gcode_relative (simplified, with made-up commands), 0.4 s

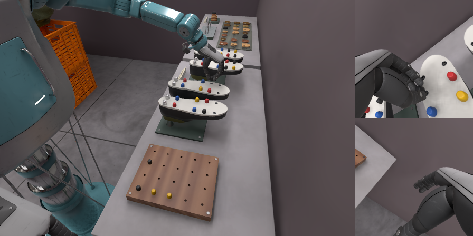R 407 -197 240, 0 0 -100, 100 0 0, 96, tips 15 -12 123, 21 106 124, 4 106 125. L 507 520 138, 0 0 -100, -97 -23 0, 8, tips 16 -34 125, 24 -57 125, 7 -57 126. Base. Camera 627 -218 586, -26 68 -68, 94 34 -1

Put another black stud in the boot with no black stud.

T2 G91 G1 X-0.1 Y0.9 Z-13.3 A0.0 B0.0 C0.0 S0.0
